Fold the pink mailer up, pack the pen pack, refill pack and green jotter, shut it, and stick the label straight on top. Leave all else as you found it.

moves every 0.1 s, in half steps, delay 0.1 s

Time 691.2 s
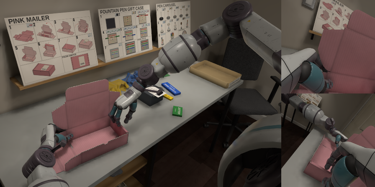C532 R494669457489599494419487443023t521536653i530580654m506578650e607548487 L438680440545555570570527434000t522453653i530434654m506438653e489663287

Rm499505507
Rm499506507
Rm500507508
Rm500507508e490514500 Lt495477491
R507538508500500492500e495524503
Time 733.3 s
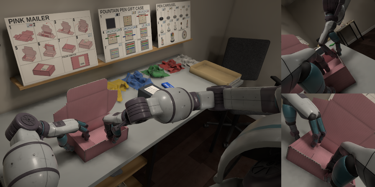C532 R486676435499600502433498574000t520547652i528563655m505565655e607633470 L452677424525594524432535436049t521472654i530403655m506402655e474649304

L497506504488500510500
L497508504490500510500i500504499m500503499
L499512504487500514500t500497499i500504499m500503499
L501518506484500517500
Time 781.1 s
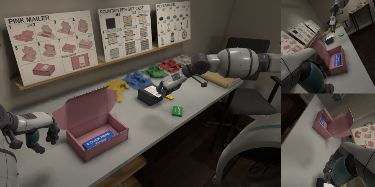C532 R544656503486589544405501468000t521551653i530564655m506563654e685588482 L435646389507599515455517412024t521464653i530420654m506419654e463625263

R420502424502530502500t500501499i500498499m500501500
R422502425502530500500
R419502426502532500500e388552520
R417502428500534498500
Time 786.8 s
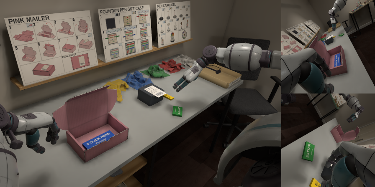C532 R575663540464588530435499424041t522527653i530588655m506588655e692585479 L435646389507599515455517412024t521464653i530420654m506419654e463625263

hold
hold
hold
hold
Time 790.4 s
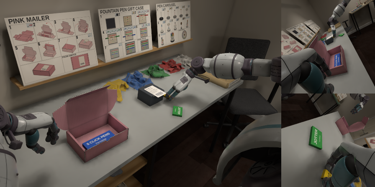C532 R567684547468591528433499426021t521536653i530580655m506576654e677596483 L435646389507599515455517412024t521464653i530420654m506419654e463625263

R536506483
R545506479
R546504477
R543504478
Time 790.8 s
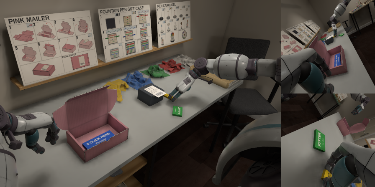C532 R574684543469591529432500426021t520536653i529578655m506576654e685593480 L435646389508599515455517412024t521464653i530420654m506419654e463625263

R539504479t503505499i500496499m500498499
R525504487
hold
hold
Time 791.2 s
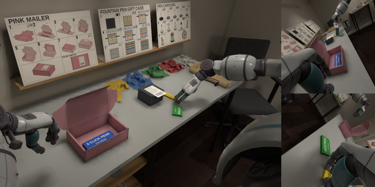C532 R580684540469590529432500426021t520536653i530578655m506576654e690592478 L435646389507599515455517412024t521464653i530420654m506419654e463625263

hold
Rt502503500i500498500m500499500
Rt499500500i500499500m500500501
Rt500499500i500501500m500501500
hold
Rt501499500i500502500m500502500
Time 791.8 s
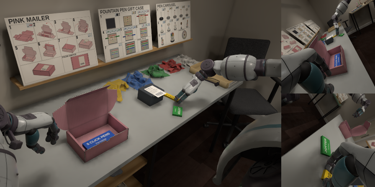C532 R581684540469591528433500426023t519534653i529579655m506576654e690592478 L435646389507599515455517412024t521464653i530420654m506419654e463625263

Rt501499500i500502500m500502500
Rt501495500i500506500m500506500
Rt502491500i500511500m500510500
Ri501512500m500509500
Rt501497500i501511500
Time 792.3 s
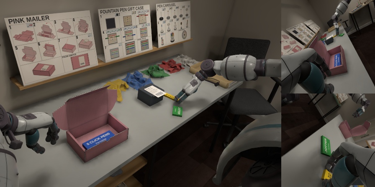C532 R581684540469591528433500426037t521527653i529585654m506585654e690592478 L435646389507599515455517412024t521464653i530420654m506419654e463625263

Rt500501500i501507501
Rt500502500
hold
Ri500502501
R498496500500500498500
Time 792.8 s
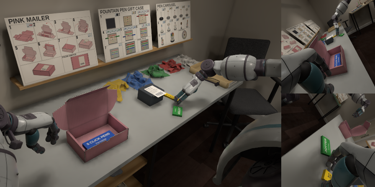C532 R581684540469591528433500426042t521527653i530591654m506588654e690592478 L435646389507599515455517412024t521464653i530420654m506419654e463625263

R498480500498500498500i500501501e499486504
R491470506493500492500i500498500
R482472517487500485500i500496499
R473480523482500478500
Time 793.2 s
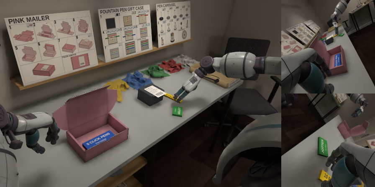C532 R579679541474594523433500426042t521527653i530590655m506588654e686590481 L435646389507599515455517412024t521464653i530420654m506419654e463625263

R470486526479500475500i500498500
R470490526479500475500
R472490527479500475500
R479490520484500480500
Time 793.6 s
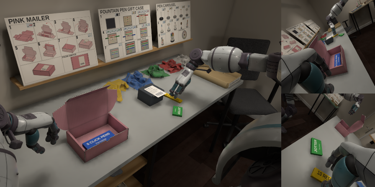C532 R574676546491599508433499426041t521527653i530589655m506588654e667593487 L435646389507599515455517412024t521464653i530420654m506419654e463625263

R488494510
R498500502
hold
hold
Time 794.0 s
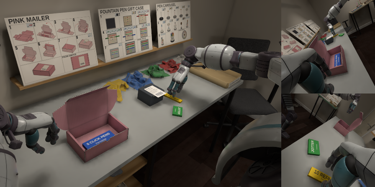C532 R573676547495600505433500426041t521527653i530588655m506588654e662594488 L435646389507599515455517412024t521464653i530420654m506419654e463625263

hold
R501514494500492500500t500501500i500498500m500498500
R506526491502484500500t500502500m500499500
R504532493502486502500t501507499i500494499m500498500e490506500
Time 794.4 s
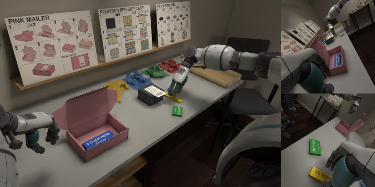C532 R573678546494600505436500423039t521528653i530587655m506587654e661594488 L435646389507599515455517412024t521464653i530420654m506419654e463625263

R500528498t501500500i500499500m501500500
R500526500500498500500t500500501m500499500
R498524500t500498500
R498516500
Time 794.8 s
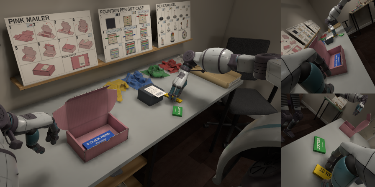C532 R573684546493600505440500420036t522529653i530586655m506586654e658597488 L435646389507599515455517412024t521464653i530420654m506419654e463625263

hold
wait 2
R502504502t500501500i500499500m500499500
R502502502t500504500i500495500m500495500
hold
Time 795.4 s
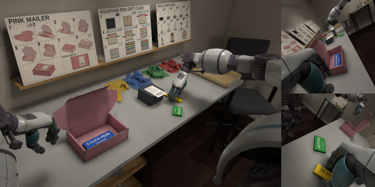C532 R573684546493600505440499420036t522530653i530585655m506586654e658597488 L435646389507599515455517412024t521464653i530420654m506419654e463625263

Rt500504500i500495500m500495500
Ri500495500m500495500
Rt499498500i500494500m500498500
Rt500502500i500497499
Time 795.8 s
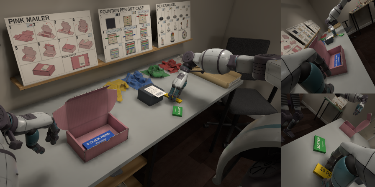C532 R573684546493600505440500420028t522533653i530581655m506580655e658597488 L435646389507599515455517412024t521464653i530420654m506419654e463625263

Rt500509498i500495498m500498499
Rt501517496i500493497m500496498
Rt501517496i500491497
R502500500i500490497m500495498
